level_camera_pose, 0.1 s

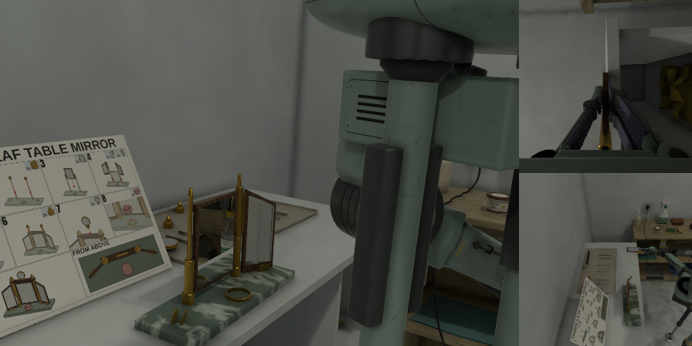R 398 423 1346, -68 1 73, -2 100 -4, 7. Base. Camera 428, 1 21 98, 100 -5 0
R600606586432501573498600496007 B500500500

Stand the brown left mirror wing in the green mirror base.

R600605586432501573498600496000
